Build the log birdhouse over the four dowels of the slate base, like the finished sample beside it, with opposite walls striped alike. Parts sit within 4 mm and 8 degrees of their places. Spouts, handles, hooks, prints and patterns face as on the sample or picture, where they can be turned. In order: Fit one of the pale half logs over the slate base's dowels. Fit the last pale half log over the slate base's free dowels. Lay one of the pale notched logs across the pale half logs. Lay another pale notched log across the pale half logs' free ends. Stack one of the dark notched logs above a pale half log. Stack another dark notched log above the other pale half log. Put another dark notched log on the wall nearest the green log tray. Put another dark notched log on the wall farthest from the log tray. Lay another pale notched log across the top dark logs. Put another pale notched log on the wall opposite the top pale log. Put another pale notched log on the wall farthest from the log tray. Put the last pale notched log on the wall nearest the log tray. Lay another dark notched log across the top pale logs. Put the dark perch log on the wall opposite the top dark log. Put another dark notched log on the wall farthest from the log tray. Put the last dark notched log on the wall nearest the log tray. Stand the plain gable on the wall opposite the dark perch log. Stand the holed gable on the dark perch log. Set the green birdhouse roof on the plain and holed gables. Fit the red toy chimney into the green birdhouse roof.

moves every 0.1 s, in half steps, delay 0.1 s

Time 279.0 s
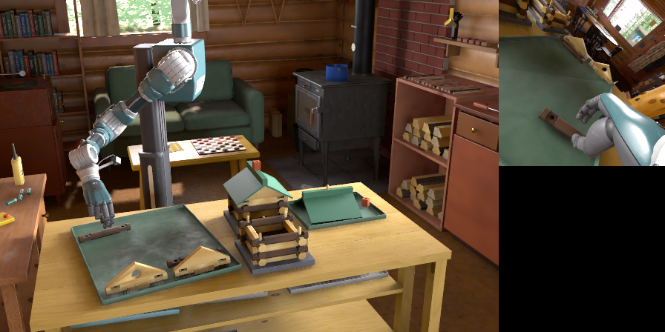C520 R381689647500600498556498417026t515526624i523567625m507567626r490540566l479539560e367635750

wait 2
R501508503501502498500
R499518504
R502526504
R502530504500502500500
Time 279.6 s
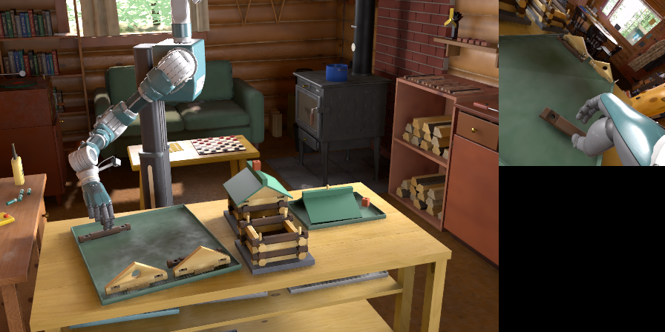C520 R381691648501600499555498417026t515526624i523567625m507567626r490540566l479539560e367636750

R501528503
R501522503
R502512501
R503506502
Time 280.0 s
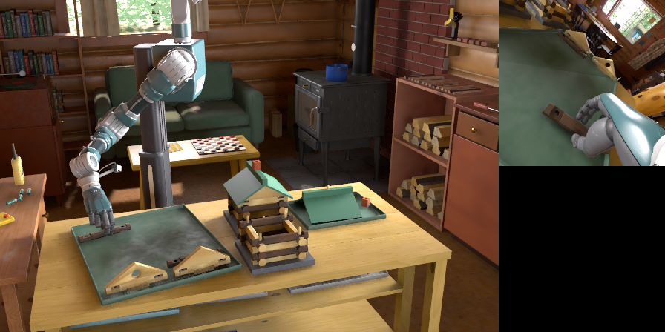C520 R381696648501600499554498416026t515526624i523567625m507567626r490540566l479539560e369638750

hold
hold
Ri500499500m500498500
R502502501t500504500i500496500m500494500
hold
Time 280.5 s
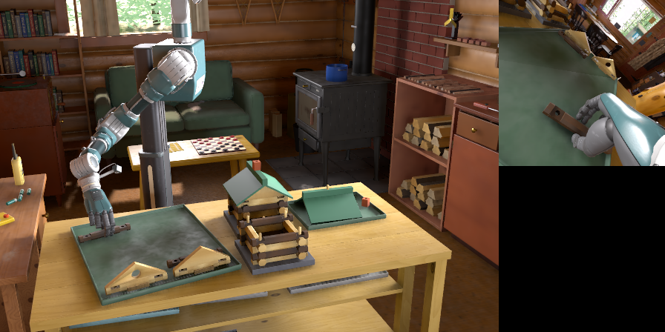C520 R381697648501600499555498416025t515526624i523567625m507567626r490540566l479539560e369638750

Rt500504500i500495500m500494500
Rt500499500i500495500m500499499
R503498502i500495500
R507490500500498500500t501505499i500499500m499497499
